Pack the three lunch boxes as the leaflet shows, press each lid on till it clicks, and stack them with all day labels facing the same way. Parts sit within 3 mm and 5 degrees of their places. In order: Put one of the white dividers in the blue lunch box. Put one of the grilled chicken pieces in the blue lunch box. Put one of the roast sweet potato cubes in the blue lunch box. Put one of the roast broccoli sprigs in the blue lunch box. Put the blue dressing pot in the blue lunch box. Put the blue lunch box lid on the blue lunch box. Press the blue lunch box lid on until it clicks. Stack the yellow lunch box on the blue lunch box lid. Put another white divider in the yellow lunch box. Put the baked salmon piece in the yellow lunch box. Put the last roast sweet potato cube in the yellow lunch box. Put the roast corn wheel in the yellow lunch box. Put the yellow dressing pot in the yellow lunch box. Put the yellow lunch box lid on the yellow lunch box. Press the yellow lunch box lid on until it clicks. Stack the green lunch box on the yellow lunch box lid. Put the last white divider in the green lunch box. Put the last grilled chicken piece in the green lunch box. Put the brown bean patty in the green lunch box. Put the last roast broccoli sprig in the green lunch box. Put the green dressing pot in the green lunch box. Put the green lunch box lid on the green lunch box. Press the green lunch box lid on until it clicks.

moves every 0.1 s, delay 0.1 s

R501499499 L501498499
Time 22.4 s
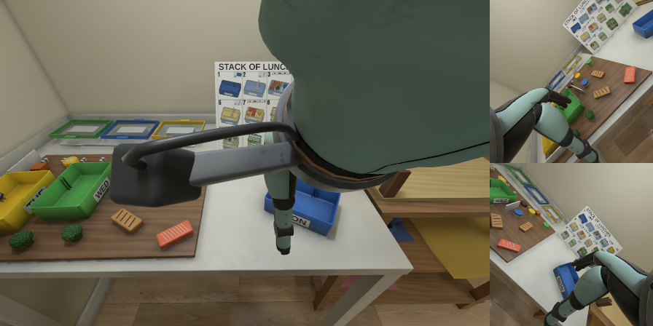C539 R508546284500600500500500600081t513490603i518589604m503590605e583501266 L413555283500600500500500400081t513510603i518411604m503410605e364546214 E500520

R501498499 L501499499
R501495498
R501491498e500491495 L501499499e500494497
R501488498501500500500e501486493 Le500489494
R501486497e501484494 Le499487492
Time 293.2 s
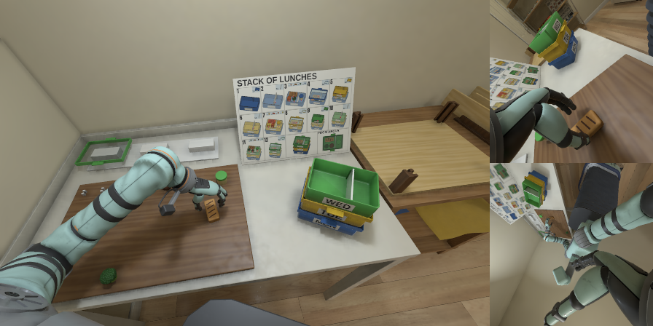C548 R613489216431459559442580488081t513490603i518589604m503590605e619545174 L470629320490599497406490466046t513490605i520432606m506431606e396607276 E516542

L499499500
L497505503500501500500
L496511506e505508496
L497514504500501500500e506510493
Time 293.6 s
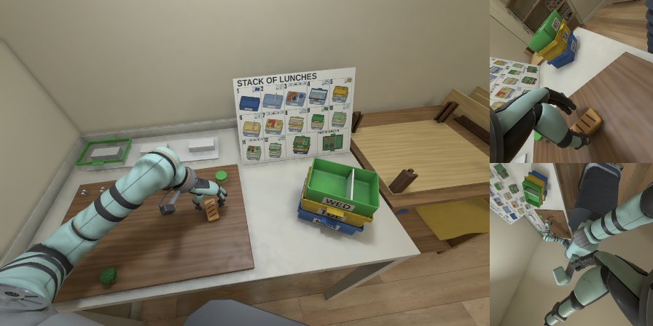C548 R613489216431459559442580488081t513490603i518589604m503590605e619545174 L469631322490599497406490467046t513490605i520432606m506431606e396607275 E516542

L499516501
L499514500
L499510499
L499504499
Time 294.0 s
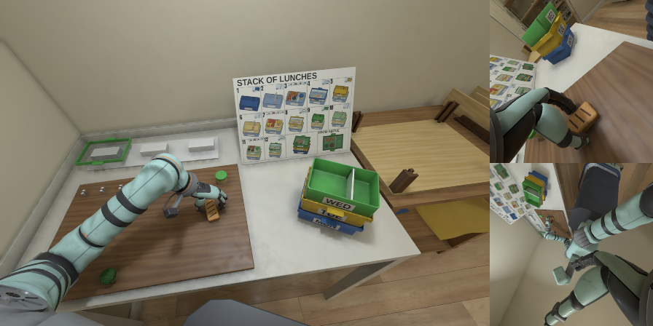C548 R613488216431459559442580488081t513490603i518589604m503590605e619545174 L469637322490599496406489468046t513490605i520432606m506431606e399611272 E516542

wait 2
Lt500497500i500503500m500503500
Lt500491500i500508500m500509500
Lt500497500i500504500m500504500
Lt500494499i500503499m500503499
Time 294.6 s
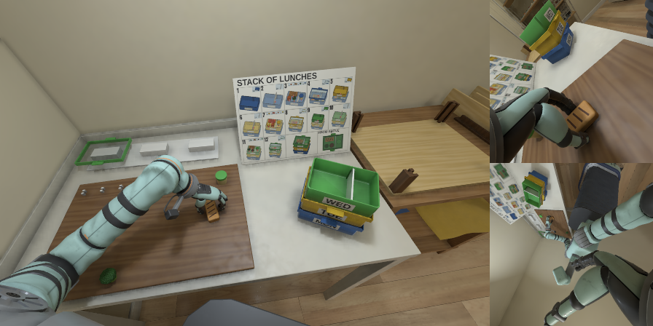C548 R613488216431459559442580488081t513490603i518589604m503590605e619545174 L469638322490599497406489468041t513487605i520434606m506434606e399612271 E516542

Li500503500m500503500
Lt500495500i500505500m500505500
Lt500501500
Lt500497499i500501499m500501499
Lt500491498i500501499m500502498
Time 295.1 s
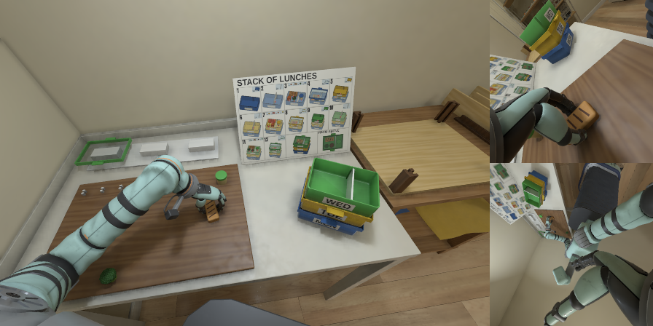C548 R613488216431459559442580488081t513490603i518589604m503590605e619545174 L469638322490599497406490468032t513484605i520440606m506439606e399611271 E516542

Lt501485497i499503499m499503498
hold
Li499506499m499506499
Lt501490498i500507499
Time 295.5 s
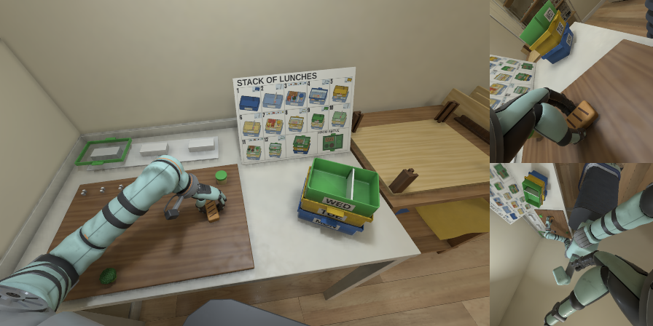C548 R613488216431459559442580488081t513490603i518589604m503590605e619545174 L469638322490599497406489468030t513481604i520438605m505439605e399612271 E516542

hold
hold
L499489499
L499479497
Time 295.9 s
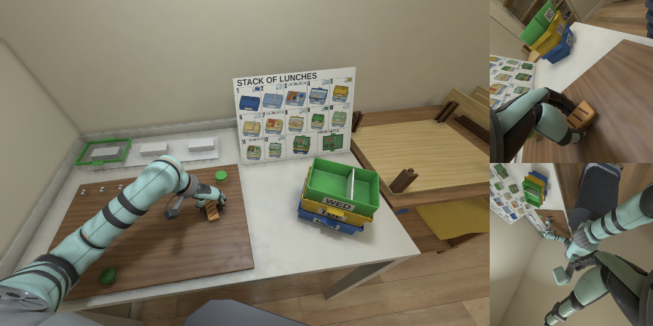C548 R613488216431459559442580488081t513490603i518589604m503590605e619545174 L469638322490599496406489468029t513481604i520439605m505439605e399611271 E516542

L500474490e493490508
L502474481e492491504
L503482472e492495496
L504492467
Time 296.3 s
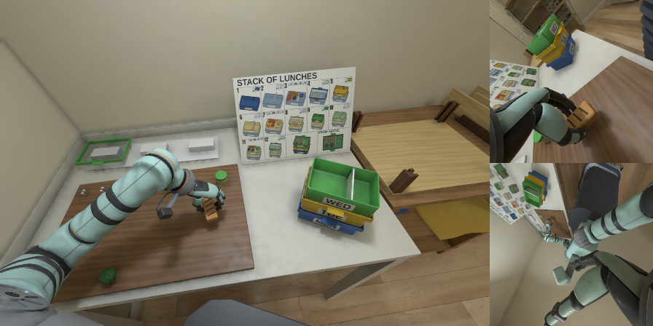C548 R613488216431459559442580488081t513490603i518589604m503590605e619545174 L470628317490599497406490468029t513481604i520439605m505439605e396607274 E516542

L503498470
L502499477
L501499487
hold
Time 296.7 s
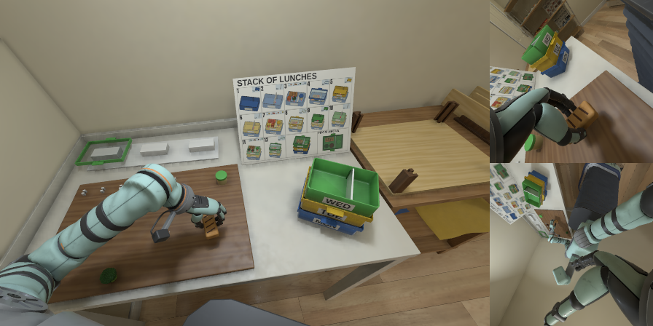C548 R613489216431459559442580488081t513490603i518589604m503590605e619545174 L471627305490599497406490468029t513481604i520439605m505439605e393608270 E516542

hold
hold
B500500499
B500500491
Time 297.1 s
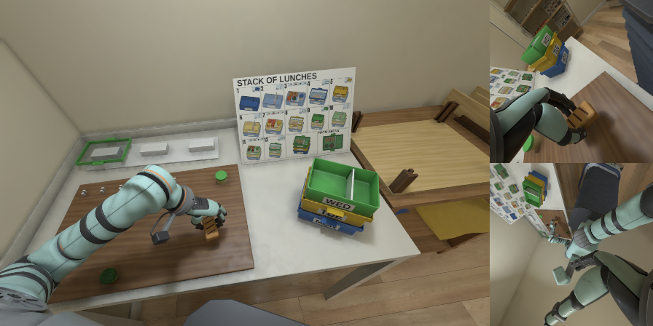C548 R613489216431459559442580488081t513490603i518589604m503590605e619545174 L471627305490599497406490468029t513481604i520439605m505439605e393608270 E516542

B500500477
B501500462
B501500449
B501500439
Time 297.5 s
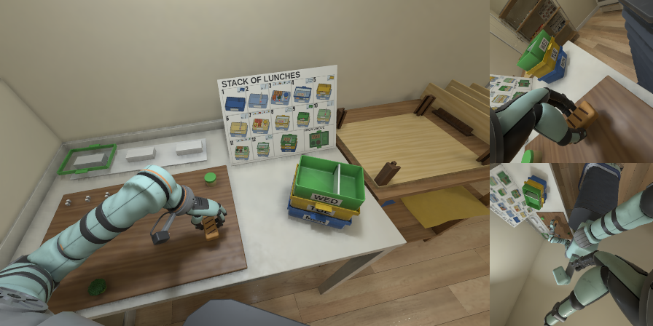C548 R613488216431459559442580488081t513490603i518589604m503590605e620545176 L471627305490599497406490468029t513481604i520439605m505439605e392608268 E516542

B501500433
L499498499t500489498i499506499m501506498 B501500431
B501500434
B501500441
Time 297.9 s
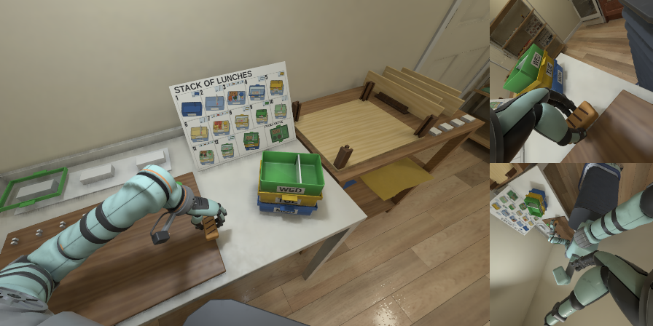C548 R613489216431459559441580488081t513490603i518589604m503590605e620545177 L471627305490599497406489468029t513481604i520440605m505440605e392608267 E516542

B501500452
B501500466
B500500482
hold
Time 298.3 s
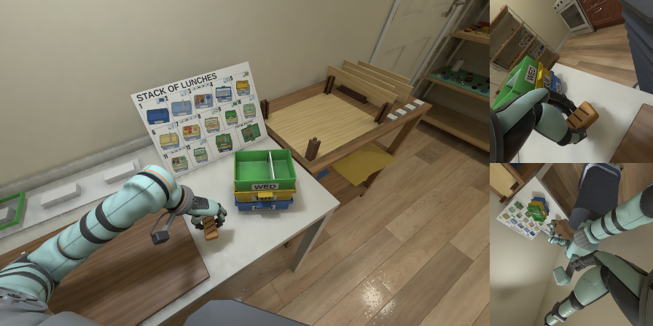C548 R613489216431459559441580488081t513490603i518589604m503590605e619545175 L471627305490599497406489468029t513481604i520440605m506440605e393608269 E516542

hold
hold
hold
L499494500500504500500
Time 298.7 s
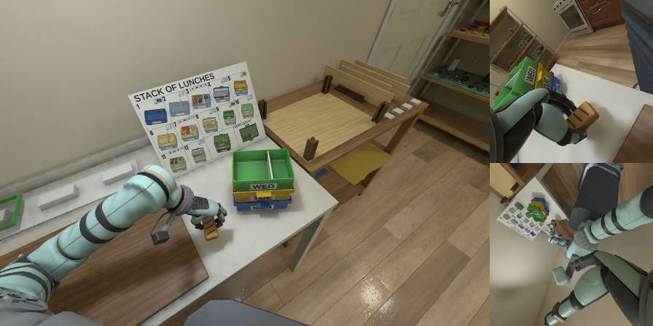C548 R613489216431459559442580488081t513490603i518589604m503590605e619545174 L471627305490599497406490468029t513481604i520440605m506440605e393608270 E516542

L499489499500508500500
L499484499500511500500
L500480500500515500500
L500477501500517500500
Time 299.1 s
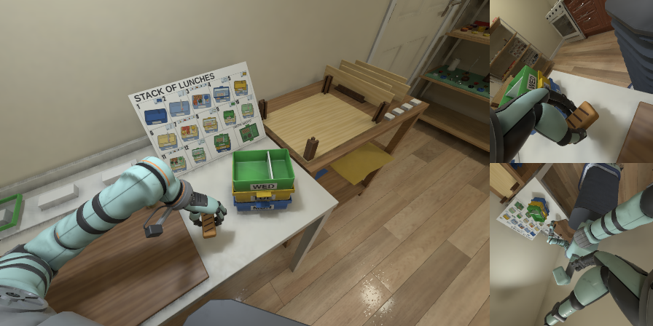C548 R613489216431459559442580488081t513490603i518589604m503590605e619545174 L471622305489599498402489481029t513481604i520440605m506440605e392604274 E516542

L501476502500518499500e502484522
L502477503500518499500e505485523
L503477504500518500500e506483524
L504477505499518500500e508483525
